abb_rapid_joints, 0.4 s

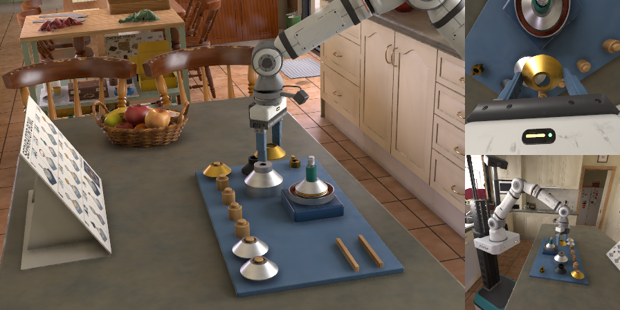R joints -6 35 85 0 60 24, 658 58 1042, 1 0 -100, 32 95 0, 74. Torso joints 537. Base. Camera 490 1556 1646, 16 -91 -38, -99 -15 -5
MoveAbsJ [-5.6,34.6,84.9,-0.2,60.0,24.3], vmax, fine, tool0;
g_MoveTo 74.1;
Set_torso [536.5];
Set_base [0.0,0.0,0.0];

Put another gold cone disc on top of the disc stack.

MoveAbsJ [-10.5,22.9,100.1,-0.1,56.8,29.1], vmax, fine, tool0;
g_MoveTo 64.3;
Set_base [-0.1,0.0,0.0];
